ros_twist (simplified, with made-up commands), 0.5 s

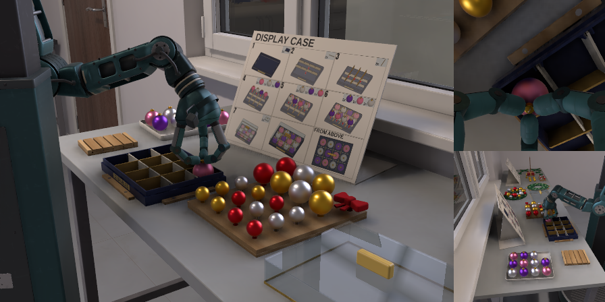R 3 -391 47, -1 -5 -100, 59 81 -5, 11, tips 0 -14 136, 12 7 136, -12 7 136. Base. Camera -1078 -404 449, 94 -3 -33, -4 -100 -3

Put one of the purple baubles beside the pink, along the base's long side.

twist: {linear: {x: 0.012, y: 0.000, z: 0.043}, angular: {x: 0.00, y: 0.00, z: 0.00}}
gripper: {position: 0.017}
thumb: {thumb_x: 0.000, thumb_y: -0.003, thumb_z: 0.000}
index: {index_x: 0.000, index_y: 0.000, index_z: 0.000}
middle: {middle_x: -0.002, middle_y: 0.001, middle_z: 0.002}
cmd_vel: {linear: {x: 0.000, y: 0.000}, angular: {z: 0.000}}
